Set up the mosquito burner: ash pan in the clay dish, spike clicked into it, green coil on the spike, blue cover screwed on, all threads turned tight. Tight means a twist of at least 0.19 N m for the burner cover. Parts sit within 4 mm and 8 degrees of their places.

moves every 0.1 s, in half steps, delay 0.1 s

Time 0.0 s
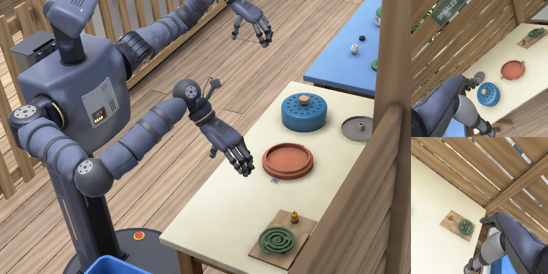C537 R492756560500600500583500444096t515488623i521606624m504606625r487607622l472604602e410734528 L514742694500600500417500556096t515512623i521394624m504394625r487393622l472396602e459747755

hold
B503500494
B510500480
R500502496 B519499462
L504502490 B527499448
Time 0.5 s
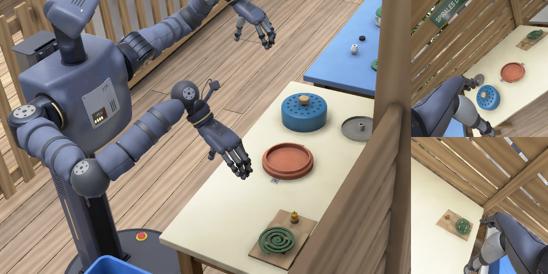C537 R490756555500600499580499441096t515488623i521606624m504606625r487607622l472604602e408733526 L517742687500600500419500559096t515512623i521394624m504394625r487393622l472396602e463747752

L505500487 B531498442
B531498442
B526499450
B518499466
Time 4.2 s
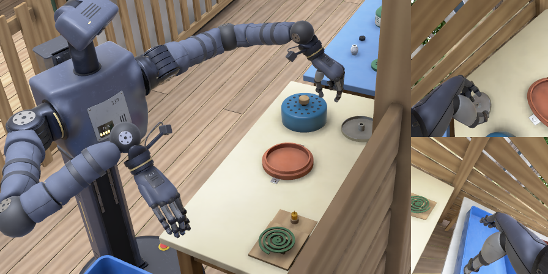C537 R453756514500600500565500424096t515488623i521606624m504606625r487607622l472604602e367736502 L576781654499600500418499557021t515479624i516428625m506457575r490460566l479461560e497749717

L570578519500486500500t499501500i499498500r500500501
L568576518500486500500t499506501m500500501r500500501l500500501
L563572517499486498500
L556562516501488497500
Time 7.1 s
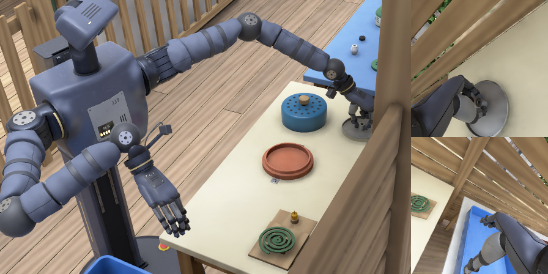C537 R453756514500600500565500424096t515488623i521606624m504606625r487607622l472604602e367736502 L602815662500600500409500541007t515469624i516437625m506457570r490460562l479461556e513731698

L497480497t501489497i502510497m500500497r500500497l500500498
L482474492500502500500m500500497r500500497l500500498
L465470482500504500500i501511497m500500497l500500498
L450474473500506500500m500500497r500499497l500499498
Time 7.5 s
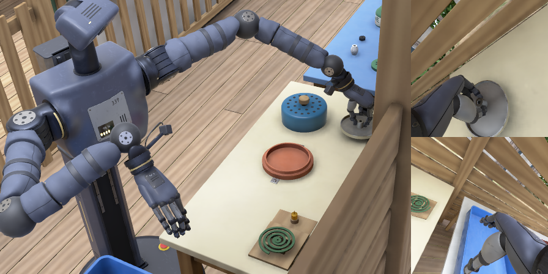C537 R453757514500600500565500424096t515488623i521606624m504606625r487607622l472604602e367736502 L599810660500600500409500542006t515468624i516437625m506456567r490460559l479460553e512731701

L441478468500506500500e455600555
L440478464500506500500m500499498l500499499e461586536
L427476463500506500500e460568529
L412476454500508500500m500499498r500499499l500499499e459554527
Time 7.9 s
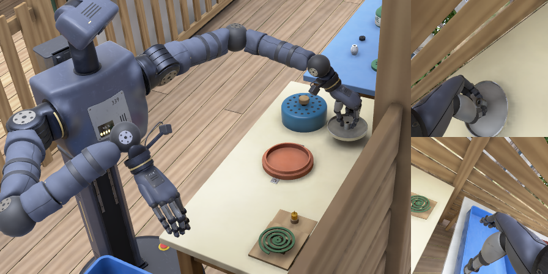C537 R453756514500600500565500424096t515488623i521606624m504606625r487607622l472604602e367736502 L586806653500600500411500546007t515468624i515437625m506456564r490459557l478459552e502748712

L406478450500508500500
L403484449500508500500
L403490449501510502500r499498499
L405494448501510502500
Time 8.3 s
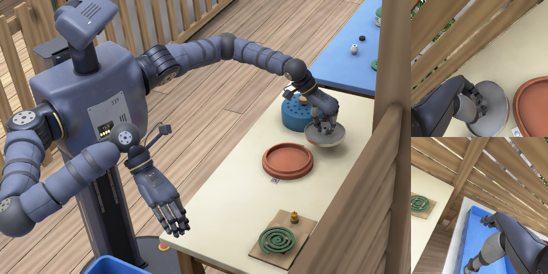C537 R453756514500600500565500424096t515488623i521606624m504606625r487607622l472604602e367736502 L562801641500600500414500552007t515468624i515437625m506455562r490458556l478458551e493760717

L406500450501510502500e490506506
L409506453501508502500e494498507
L422510458498508501500
L439514467498506501500
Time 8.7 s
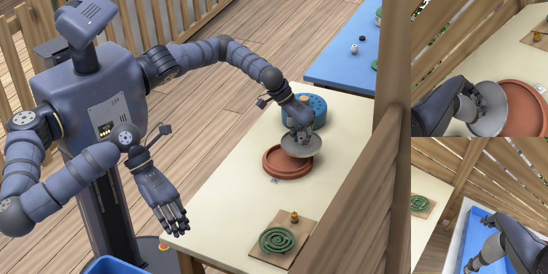C537 R453756514500600500565500424096t515488623i521606624m504606625r487607622l472604602e367736502 L545802631501600500417500556007t515468624i515437625m506455562r490457556l478458551e491761718

L459516478501504502500
L475514486501504502500
L488508492
L494504496
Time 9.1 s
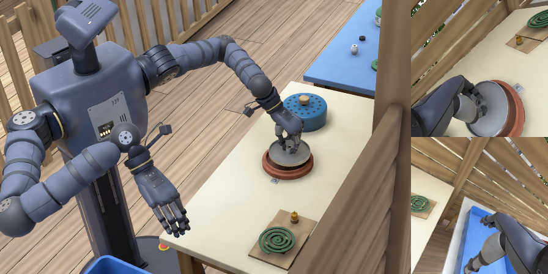C537 R453756514500600500565500424096t515488623i521606624m504606625r487607622l472604602e367736502 L537805627500600500419500559007t515468624i515437625m506455562r490457556l478458551e491761718

hold
hold
hold
L497502499
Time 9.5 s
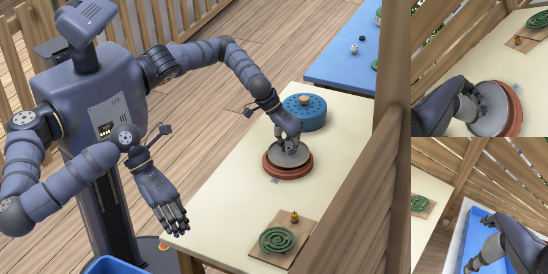C537 R453756514500600500565500424096t515488623i521606624m504606625r487607622l472604602e367736502 L536805626500600500419500559007t515468624i515437625m506455562r490457556l478458551e492761718

L493506499
L496514500
L498524501
L500528500
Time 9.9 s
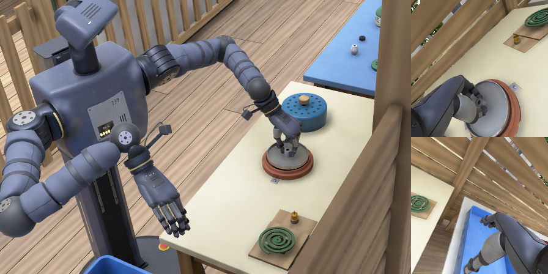C537 R453756514500600500565500424096t515488623i521606624m504606625r487607622l472604602e367736502 L535808626500600500419500559007t515468624i515437625m506455562r490457556l478458551e491761718

L500524500
L500514500
hold
hold
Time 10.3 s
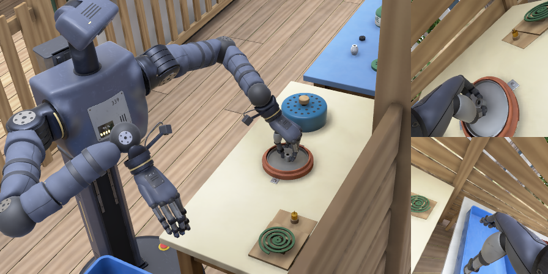C537 R453756514500600500565500424096t515488623i521606624m504606625r487607622l472604602e367736502 L536812626500600500419500559007t515469624i515438625m506455562r490457556l478458551e491762718

hold
L500500500500502500500t500492498i501508498
L500500500500504500500t500497499i500503499
Lt500501500i500499500
Lt500502500i500498500
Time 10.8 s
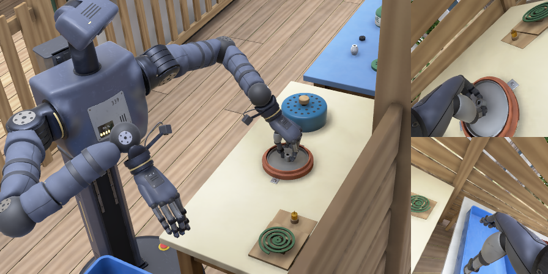C537 R453756514500600500565500424096t515488623i521606624m504606625r487607622l472604602e367736502 L536812626500600500420500560008t515469624i515437625m506455562r490457556l478458551e491762718

L500496500t500503500i500497500
L498488501t500504500i500496500
L497474499t500505500i500495500m500501505r500502504l500501504
L498462496500502500500t500504500i500496500m500501506l500501503e508486499
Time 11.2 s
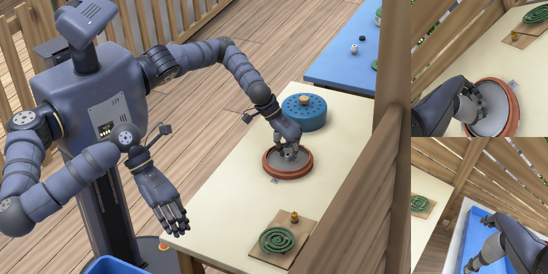C537 R453756514500600500565500424096t515488623i521606624m504606625r487607622l472604602e367736502 L535810626500600500420500560014t515473624i515433625m506455563r490457556l478458551e491762718

L502464478500506500500m500499507r500502507l501502506
L499474455500510500500m500500506r500500504l500500503
L500482437500512500500t500501500m500500502r500500504l500500503
L502488430500512500500m500500502l500500502
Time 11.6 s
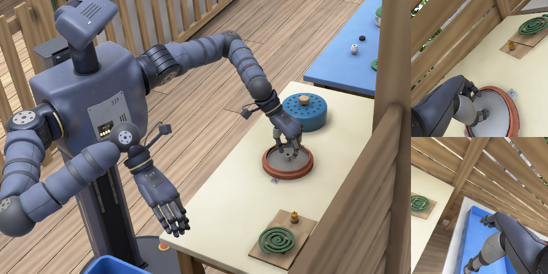C537 R453756514500600500565500424096t515488623i521606624m504606625r487607622l472604602e367736502 L535803619500600500424500565018t515476624i515430625m507456571r490459563l478460556e496756715

L502488430500512500500m500500502r500500502e573336425
L502490419500514500500m500501503r500500502e563338394
L497496402498518501500m500500502l501500501e551370367
L497498391498520501500r500501501e538414366
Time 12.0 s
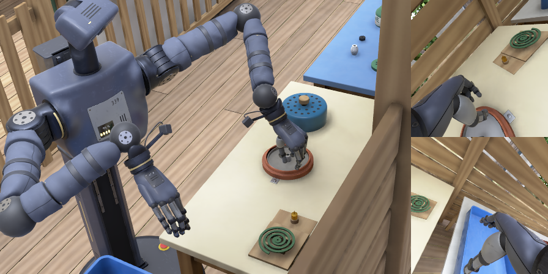C537 R453756514500600500565500424096t515488623i521606624m504606625r487607622l472604602e367736502 L536801602500600501431500572018t515477624i515430625m507457573r490459565l478460558e512724698

L498498389500520500500m500500501e527448375
R500500500 L499502392498520501500l500501501
L501504398498520501500
L500506411497516499500
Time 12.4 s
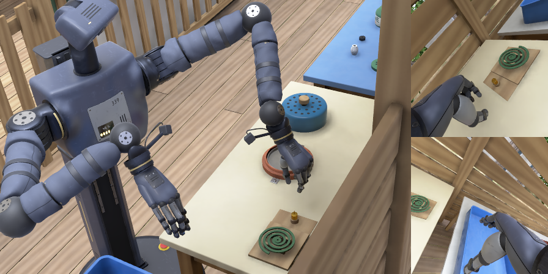C537 R453756514500600500565500424096t515488623i521606624m504606625r487607622l472604602e367736502 L535802578499600501443499582018t515477624i515430625m507457574r490460566l478461559e519710669

L500508426497514499500
L501510450499510498500
L502510469499506498500
L501508487
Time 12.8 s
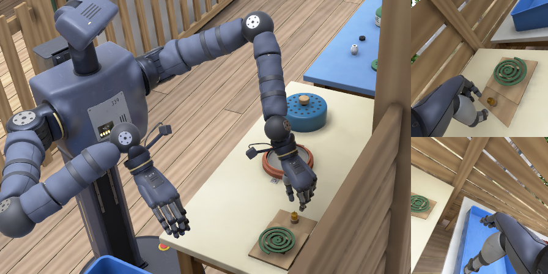C537 R453756514500600500565500424096t515488623i521606624m504606625r487607622l472604602e367736502 L535804564500600501451499587018t515477624i515430625m507457574r490460566l478461560e519708651

L500502496
hold
hold
hold
L494508496
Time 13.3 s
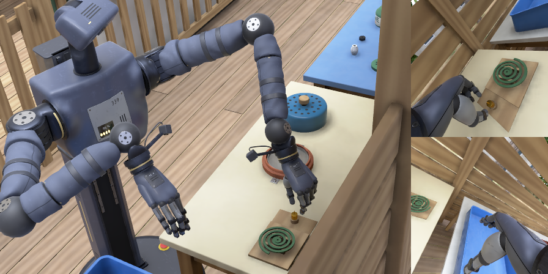C537 R453756514500600500565500424096t515488623i521606624m504606625r487607622l472604602e367736502 L535805562500600500452500588018t515477624i515430625m507457574r490460566l478461560e519709649

L491516493
L491522495
L494524496t500496500i500504500
L497524497i500505500
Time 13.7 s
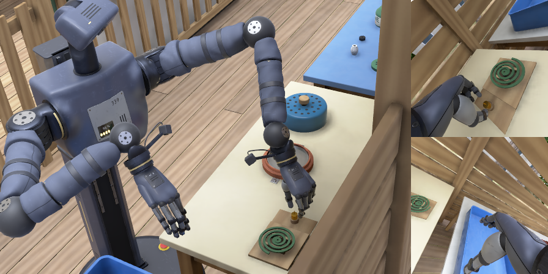C537 R453756514500600500565500424096t515488623i521606624m504606625r487607622l472604602e367736502 L534808561500600500452500588018t515477624i515430625m507457574r490460566l478461560e520712647

L500520500t500496500i500505500
L501512502t500496500i500505500
Li500505500
Lt500497500i500505500
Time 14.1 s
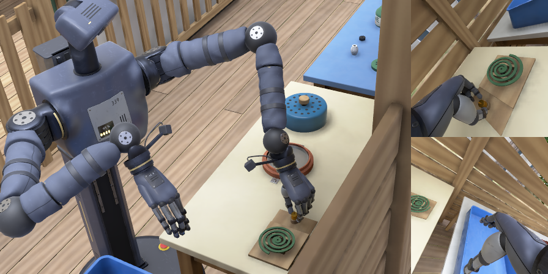C537 R453756514500600500565500424096t515488623i521606624m504606625r487607622l472604602e367736502 L534812561500600500452500587011t515472624i515435626m507457574r490460566l478461560e521715646

Lt500496500i500506500
Lt500496500i501506500
Lt500499500i500503499
Lt501493498i501508497m500500498r500500499l501500499
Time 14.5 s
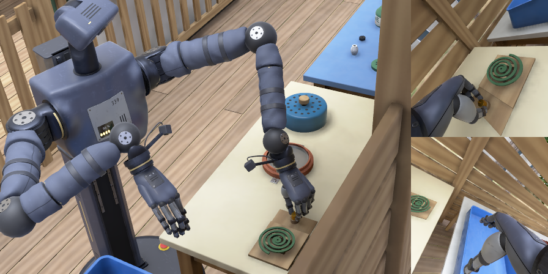C537 R453756514500600500565500424096t515488623i521606624m504606625r487607622l472604602e367736502 L533812561500600500452500587006t515470625i515440626m507457574r490460566l478461560e521715647

Lt501487496i502512495m500500497r500500497l501499497
Lt501485495i502513495m500500497
L500496500t501485495i502514495m500500497r500500497l501500497
L500490500m500500497r500500497l501500498
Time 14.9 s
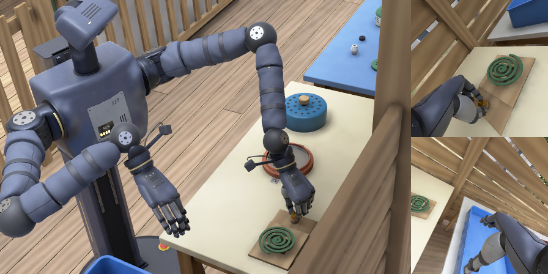C537 R453756514500600500565500424096t515488623i521606624m504606625r487607622l472604602e367736502 L534812561500600500452500587005t515469624i516441625m507457572r490460563l479460557e520715647

L500476500t502486496m500500497l501500498
L499464503m500500497r500500497l500500498
L499464518
L500472537m500500497r500499497l500500498
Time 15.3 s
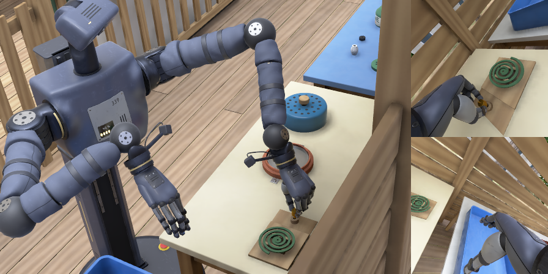C537 R453756514500600500565500424096t515488623i521606624m504606625r487607622l472604602e367736502 L534806562500600500452500588005t515469624i516441625m507456568r490460560l479460554e519710649

L502478562
L504480585m500500497r500499498l500499498
L504482595
L503486596
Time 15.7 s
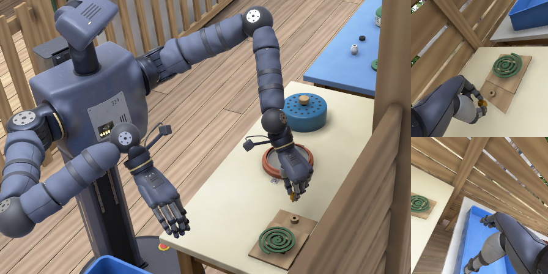C537 R453757514500600500565500424096t515488623i521606624m504606625r487607622l472604602e367736502 L534802574501600500451500587005t515469624i516441625m507456565r490459558l479460553e519708662

L503490596m500499498r500499499l500499499
L503492596
L502496590
L503498581r499499499l500499500e466516581
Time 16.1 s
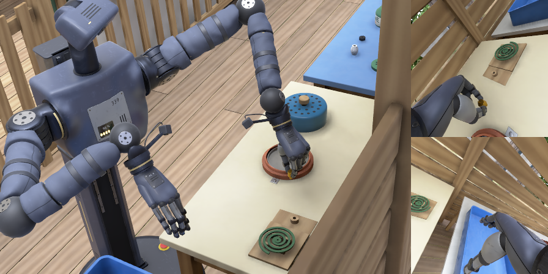C537 R453756514500600500565500424096t515488623i521606624m504606625r487607622l472604602e367736502 L535799596500600500451501587005t515469624i516441625m507455563r490458557l478459551e514711686

L502500579e462488561
L503502581e460458540
L503504576e463442520
L503506566e470446506
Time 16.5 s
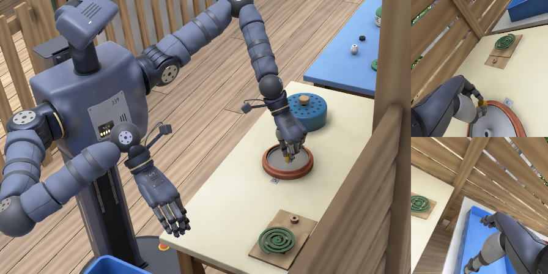C537 R453756514500600500565500424096t515488623i521606624m504606625r487607622l472604602e367736502 L535799613500600499452501588005t515469624i516441625m507455563r490458556l478458551e506710701

L501510551e478462500
L502510536e488478498
L502508521e496490500
Le499496498
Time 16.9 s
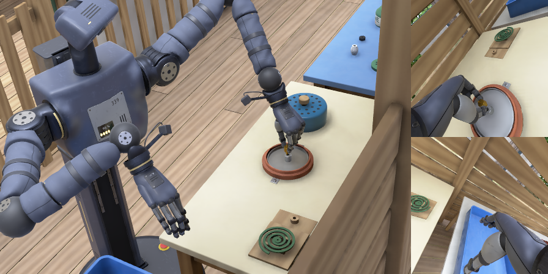C537 R453756514500600500565500424096t515488623i521606624m504606625r487607622l472604602e367736502 L535801625500600500452500587005t515469624i516441625m507455563r489458556l478458551e501701702

Le501502497
L500500500
hold
hold
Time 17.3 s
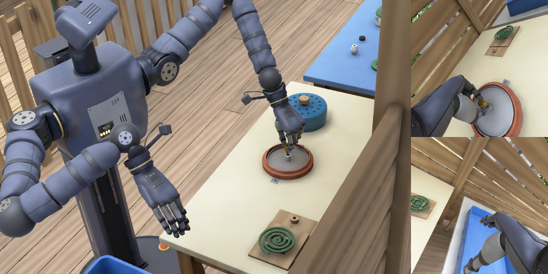C537 R453756514500600500565500424096t515488623i521606624m504606625r487607622l472604602e367736502 L536802626500600500451500587005t515469624i516441625m507455563r489458556l478458551e501701702

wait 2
L501504502
L502508504
L501512502
L500514500
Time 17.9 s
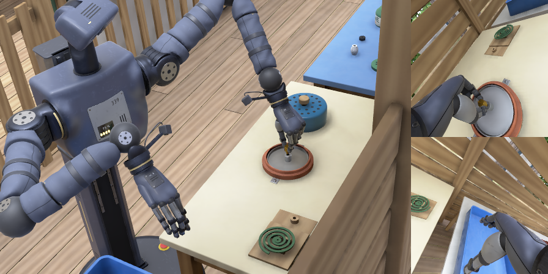C537 R453756514500600500565500424096t515488623i521606624m504606625r487607622l472604602e367736502 L536803627500600500451500587005t515469624i516441625m507455563r489458556l478458551e501703703

hold
L500502500t503485496r500499500
hold
hold
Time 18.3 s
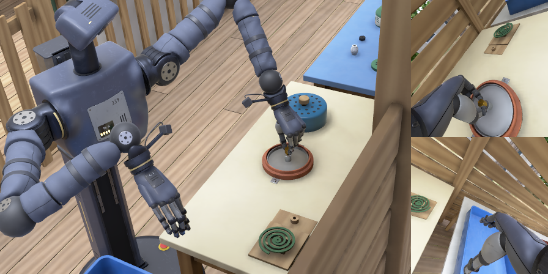C537 R453756514500600500565500424096t515488623i521606624m504606625r487607622l472604602e367736502 L536805627500600500451500587005t515469624i516441625m507455563r489457556l478458551e502705704

L500508500t503476491i504524490m500500501r500500501
L500518500t505464482i507535480l501501501
L500520500t506461480i508538478l501500500
L498520501t506461480i506538477r500500499
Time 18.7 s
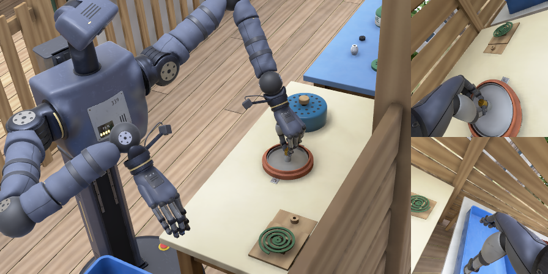C537 R453756514500600500565500424096t515488623i521606624m504606625r487607622l472604602e367736502 L536807627500600500451500587004t515468624i518442626m507455563r490457557l478458551e503707705

L499528503m500500499
L501532502
L502532504t506461480
L502530504
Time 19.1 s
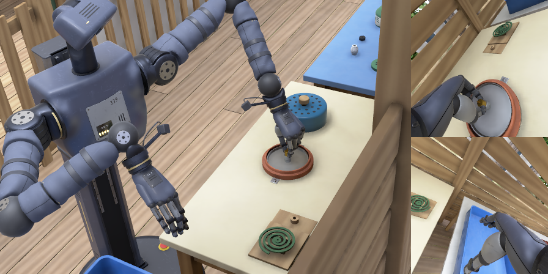C537 R452756514501600500565500424096t515488623i521606624m504606625r487607622l472604602e367736502 L536808626502600499452501587004t513467624i516442625m507455563r490457556l478458551e503711706

L502518504
L502506504
L502496504
L502488504
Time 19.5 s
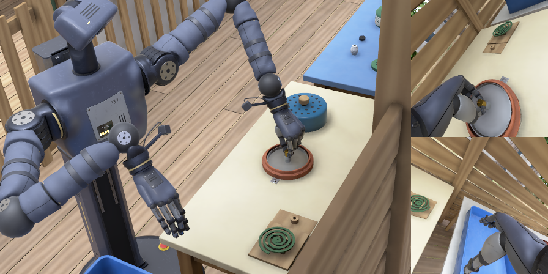C537 R453757514500600500565500424096t515488623i521606624m504606625r487607622l472604602e367736502 L536808626501600500451501587004t513467624i516442625m507455563r490457556l478458551e503709706

L500486500
hold
hold
hold
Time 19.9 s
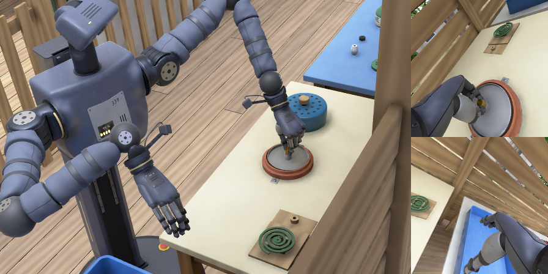C537 R453756514500600500565500424096t515488623i521606624m504606625r487607622l472604602e367736502 L536806627500600500451500587003t511467624i516442625m507455563r490457556l478458551e502706704

Lt511461480
hold
Lt508470487i506530485
L500506500500502500500t502489497i502511496
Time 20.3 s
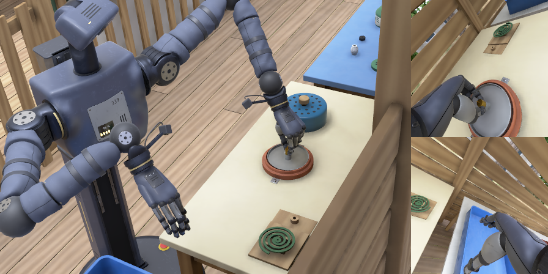C537 R453756514500600500565500424096t515488623i521606624m504606625r487607622l472604602e367736502 L536806627500600500451500587003t511467624i516442625m507455563r490457556l478458551e502706705

L500512500500504500500t499501500i500499500
L500510500500504500500t499502500i500498500
Lt500502500i500497500
Lt500503500i499496500
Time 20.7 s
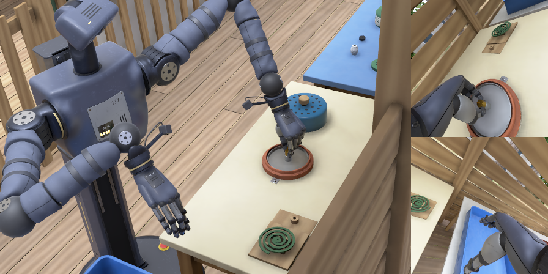C537 R453756514500600500565500424096t515488623i521606624m504606625r487607622l472604602e367736502 L536808627500600500453500589007t510470624i516440625m507455563r490457556l478458551e503707704

L500492500t502511500i499488500m500501505r500501502l501502502
L501468502t503518500i499481500m500501504r500502506l500501502
L497446499t504523500i500475500m499501508r500501504l501502506
L492452481500494500500t503523500i500475500m499500506r500501503l500501504e486472497
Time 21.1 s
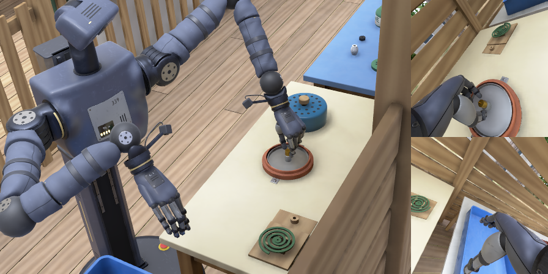C537 R453756514500600500565500424096t515488623i521606624m504606625r487607622l472604602e367736502 L536805627500600500454500589022t512480624i515428626m507456566r490459558l479459553e502702702

L490472459500486500500m499500506r500500502e500558548
L488486438498480501500l500500502e522608547
L486494424498476501500m500500502r500500502e540634523
L490496433499478498500r500500502l500500502e537636506
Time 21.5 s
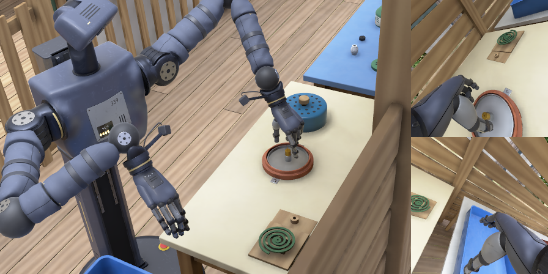C537 R453756514500600500565500424096t515488623i521606624m504606625r487607622l472604602e367736502 L534797618500600500446500584057t515502624i515404626m506456573r490459562l478460557e502708705

L497498460499484498500r500500502e517634510
L498498475499488498500r500500502e501666508
L493500473499490498500l501500501e500666483
L492502469500492500500e503624464
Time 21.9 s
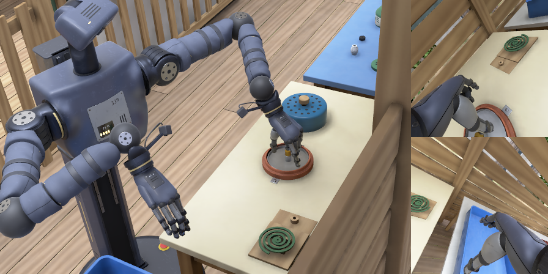C537 R453757514500600500565500424096t515488623i521606624m504606625r487607622l472604602e367736502 L533796607501600499435501576058t515503624i515404626m506456574r490459565l478460559e507741707

L493502466500492500500r500501501
L488504455502486499500
L484504429501478497500
L482506408499472498500
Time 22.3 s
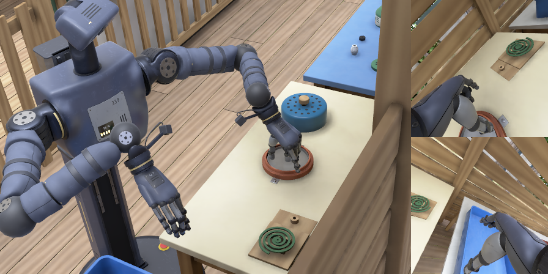C537 R453756514500600500565500424096t515488623i521606624m504606625r487607622l472604602e367736502 L531797600501600499429501570058t515503624i515404626m506456574r490460566l479461559e508764697

L479508401499470498500
L479510401499468498500
L478510403499468498500
L478512403498470496500
